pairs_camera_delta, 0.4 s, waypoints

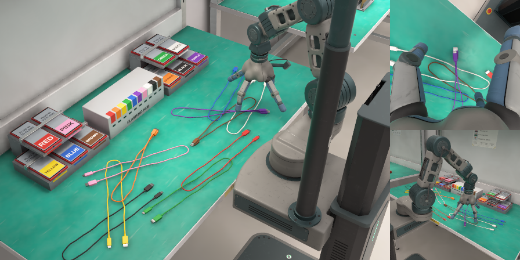R 215 -119 1895, 0 76 65, -73 44 -52, 159, tips 0 -89 158, 124 0 138, 0 89 158, -124 0 139. Base. Camera 1201, 0 -77 -64

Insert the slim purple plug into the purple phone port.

position x=+2 y=-2 z=-2 rotation rx=+0.0 ry=+4.5 rz=+4.0 grip=-37 thumb thumb_x=+0 thumb_y=+19 thumb_z=+0 index index_x=+1 index_y=+0 index_z=+0 middle middle_x=+0 middle_y=-19 middle_z=+0 ring ring_x=+0 ring_y=+0 ring_z=-1 | base forward=+0 left=+0 turn_left=+0.0
